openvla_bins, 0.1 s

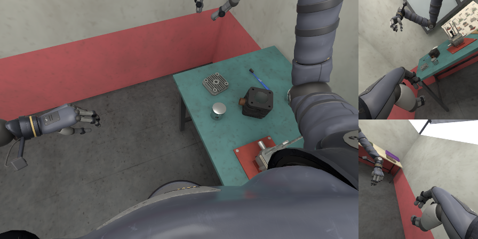R 71 -267 414, -41 32 86, -88 -39 -28, 26, tips 15 27 124, 24 67 126, 6 68 125, -10 40 66, -21 39 59. L -293 23 570, 36 22 91, -78 61 17, 24, tips 15 -27 124, 24 -66 125, 6 -66 125, -10 -40 66, -21 -39 60. Base. Head -16 63. Camera 732, 0 -45 -89

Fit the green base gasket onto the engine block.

128 128 128 128 128 128 69 128 128 128 128 128 128 128 128 128 128 128 128 128 128 128 128 128 128 128 128 128 64 128 128 128 128 128 128 128 128 128 128 128 128 128 128 128 128 128 119 128 128
